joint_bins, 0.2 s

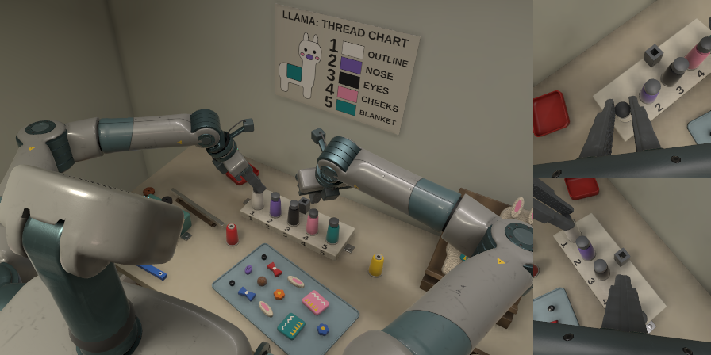R joints 84 36 -83 109 -115 73 44, 683 -91 140, 43 25 -87, 50 -86 0, 0. L joints 85 33 -89 96 -105 60 20, 725 75 102, 35 -35 -87, -71 -71 0, 22. Torso joints 680. Base. Camera -134 -248 921, 71 25 -65, 32 -95 -1

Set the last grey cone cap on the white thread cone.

128 128 128 128 128 128 128 0 128 128 128 128 128 128 128 25 128 128 128 128
